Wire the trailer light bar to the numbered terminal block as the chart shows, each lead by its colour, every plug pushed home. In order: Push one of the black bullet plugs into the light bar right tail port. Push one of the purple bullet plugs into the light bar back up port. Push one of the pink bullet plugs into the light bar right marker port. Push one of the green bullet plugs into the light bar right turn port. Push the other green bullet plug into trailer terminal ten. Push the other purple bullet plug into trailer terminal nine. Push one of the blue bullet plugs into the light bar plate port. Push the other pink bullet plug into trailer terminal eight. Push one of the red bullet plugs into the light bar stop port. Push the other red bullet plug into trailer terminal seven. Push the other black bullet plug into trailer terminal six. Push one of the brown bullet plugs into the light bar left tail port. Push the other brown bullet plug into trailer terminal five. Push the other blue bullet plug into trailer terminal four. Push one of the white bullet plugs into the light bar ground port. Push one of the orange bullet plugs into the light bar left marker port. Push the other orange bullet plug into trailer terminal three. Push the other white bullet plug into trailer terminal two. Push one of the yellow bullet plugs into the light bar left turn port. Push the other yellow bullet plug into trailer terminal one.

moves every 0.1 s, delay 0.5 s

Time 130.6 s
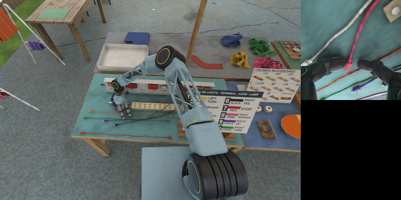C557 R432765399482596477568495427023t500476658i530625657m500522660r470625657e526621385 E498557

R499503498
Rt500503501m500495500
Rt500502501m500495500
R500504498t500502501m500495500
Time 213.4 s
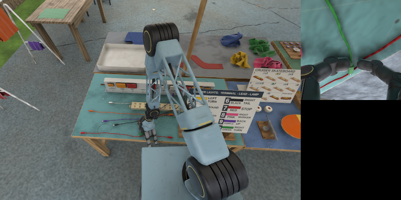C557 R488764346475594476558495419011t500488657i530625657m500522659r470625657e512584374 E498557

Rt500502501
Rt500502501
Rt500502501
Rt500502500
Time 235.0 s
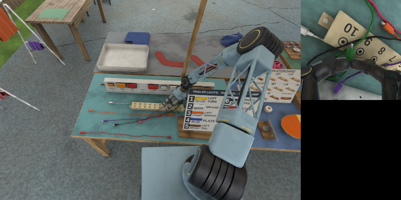C557 R555757410481598496414481452000t500485657i530607670m500509659r470608670e608589369 E498557

R500476495
R500488497t500504498i500499500
Rm500493496
Ri500499500
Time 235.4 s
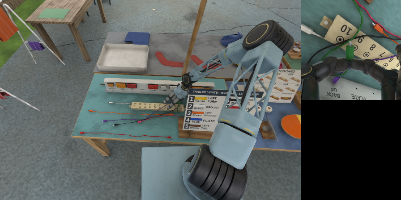C557 R555747408481598496414482452000t500486657i530598675m500507659r470603674e609582366 E498557

Ri500498500
Rm500494497
R495496497499501500500
R485488492499504500500e483483501
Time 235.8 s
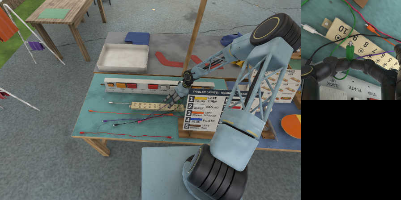C557 R555739406481598496414481452000t500487657i530596676m500507660r470602674e610574362 E498557

R474479486499508499500e468471501
R464473480499512498500t500505498m500493496r500506496e459463499
R459474475497515498500t500506497m500491495e453462498
R457478472497517498500m500490494e447464498
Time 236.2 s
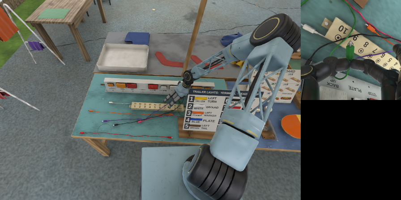C557 R555739406481598496414481452000t500487657i530594676m500507660r470602674e610574361 E498557

R457486469496519498500t500507496m500488493
R458495466496520498500t500508495m500487492e448481502
R460502465495520498500t500509495m500485491e451489505
R463508465495519499500e449495507
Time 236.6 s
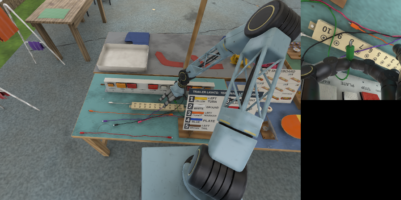C557 R544731400482598496408482464000t500487658i530594676m500507660r470602674e600565361 E498557

R465512466495519499500e444498507
R465516467496520499500e442502506
R465518467496520499500e443507506
R465523467496520500500
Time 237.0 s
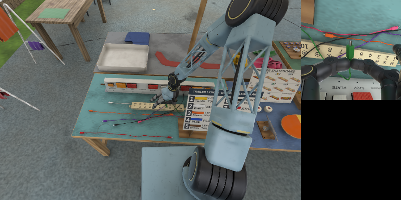C557 R528726387484599496402484491000t500487658i530594676m500507660r470603674e578552361 E498557

R466528469496519501500
R468536473496518501500
R471542478496517500500
R477545484497514500500
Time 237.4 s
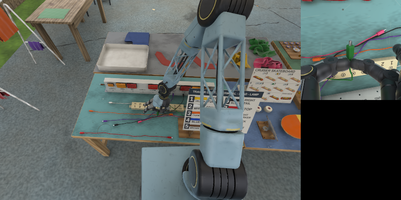C557 R513732374484599495403485519000t500487658i530594676m500507660r470603674e556551364 E498557

R482544488498510501500
R491537493500506501500
R497529497
R499516499
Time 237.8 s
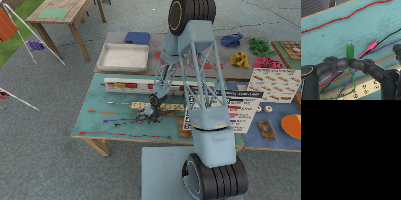C557 R500744362482598493412487545000t500487658i530594676m500507660r470603674e534560368 E498557

R500506500m500486491
Rt500508495i500500501m500487492r500505497
Rt500505497i500499501m500491495
R500500500t500505498m500493496
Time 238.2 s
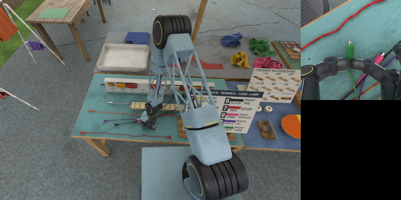C557 R494761357481598493418488557000t500487658i530594676m500507660r470603674e521577374 E498557

Rt500504498i500501499m500494496r500503498
Rt500499499i500512494m500501498r500506496
Rt500492499i500521488m500510499r500509493
Rt500488501i500520488m500514500r500516487
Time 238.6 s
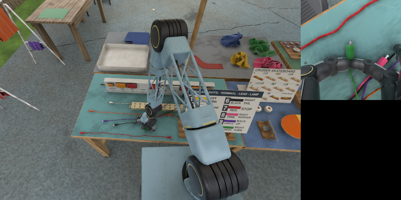C557 R494763357481598494418488557000t500487658i530595676m500507660r470604673e519581375 E498557

Rt500489502i500516489m500514501
Rt500494501i500512491m500508501r500513489
Ri500509493m500503500r500508493
Rt500499499r500503497
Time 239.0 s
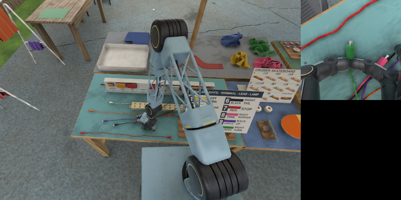C557 R494763357481598494418488557000t500487657i530600674m500508660r470609670e519581375 E498557

Rr500505496
Ri500501499
Rr500505496
Rr500504496
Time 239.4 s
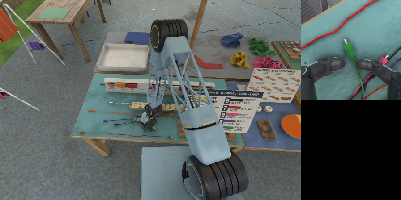C557 R494763357481598494418488557022t500476658i530621660m500522660r470620661e519581375 E498557

Rr500502498
hold
hold
R500486500501499501500
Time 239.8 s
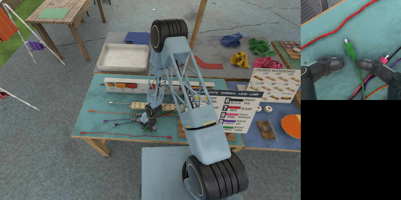C557 R494763357481598494418488557023t500476657i530624657m500522660r470622659e519581375 E498557

R501474500503495502500
R503470501506479504500
R506478502509462506500e513480494
R507486505510452508500e521488500
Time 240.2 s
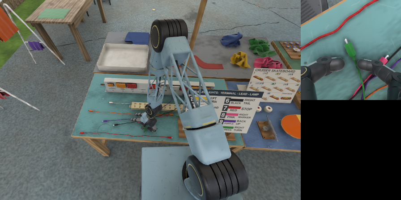C557 R494763357481598494418488557023t500476657i530624657m500522660r470625657e519581375 E498557

R508490505510454509500e527494504
R506494503506470506500e522498504
Re511500502
R499500500500499500500
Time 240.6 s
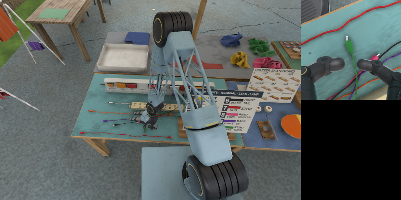C557 R494754358478597496410481540023t500476657i530624657m500522660r470625657e521573373 E498557

hold
hold
R504498503504482504500
R507496505508465507500
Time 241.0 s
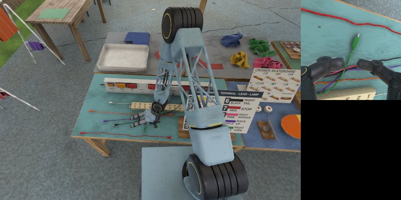C557 R497751359471596493405471487023t500476657i530625657m500522660r470625657e528570373 E498557

R509496506509462508500
R507498504507471506500e537505507
R504499503505476505500e537506506
R504499503505478505500e533505505
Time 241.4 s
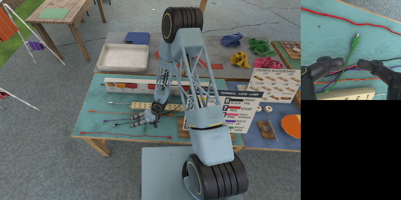C557 R497751359471596493405471486023t500476657i530625657m500522660r470625657e529570373 E498557

R505498504506477505500e510501501
R504497503506476505500e485496497
R503497503506474505500e475494495
R503497503506473505500
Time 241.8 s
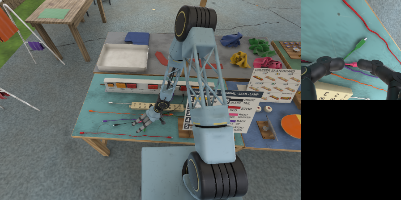C557 R499750361466593489426466441023t500476657i530625657m500522660r470625657e541571375 E498557

R502496503507465506500
R499495503510454508500
R494495500509452507500
R493496499507460506500
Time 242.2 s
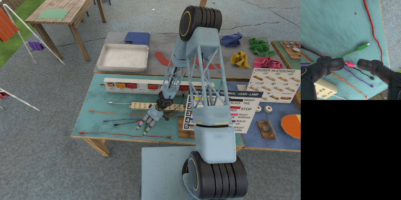C557 R501749362464592484453468418023t500476657i530625657m500522660r470625657e546571376 E498557

R494497499506467504500
R494498499506469504500
R494498498505469503500
R493498498504468503500
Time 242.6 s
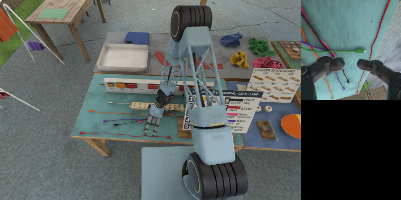C557 R501747363465591476506476403023t500476657i530625657m500522660r470625657e537569374 E498557

R492497498504468503500
R492498498504467503500
R491497498504466502500
R490497497504464500500
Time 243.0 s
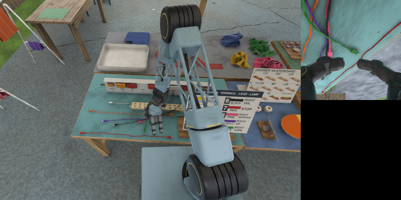C557 R499746363473591469552486416023t500476657i530625657m500522660r470625657e527568371 E498557

R489497496504463499500
R489497495503464499500
R493498497502474499500
R497499498501487499500
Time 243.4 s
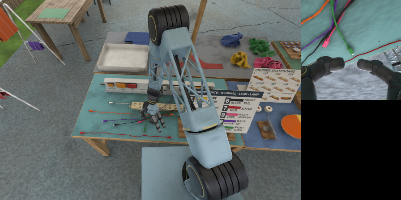C557 R496745362484592464584494447023t500476657i530625657m500522660r470625657e516567368 E498557

hold
hold
R500518498500502500500e501515510
R499535496500503500500e499530517
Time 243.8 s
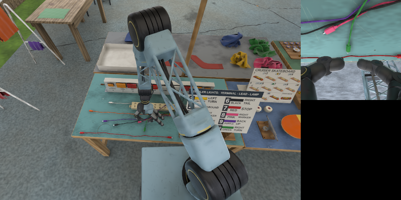C557 R493744361502594465600496494023t500476657i530625657m500522660r470625657e501566361 E498557

R500546494500504500500e498540520
R499543495501503500500e498537517
R500532492501502500500e500529513
R500520491
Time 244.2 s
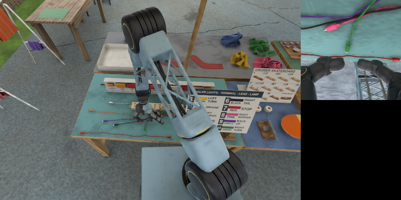C557 R492744360505594466600495500023t500476657i530625657m500522660r470625657e497566358 E498557

R500510493
hold
hold
Rt500499501
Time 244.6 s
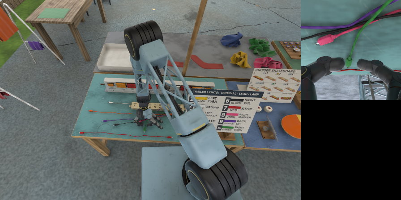C557 R492761358504594465600495496023t500476657i530625657m500522660r470625657e496580365 E498557

R501501499
R501502498t500499502
R501503498
hold
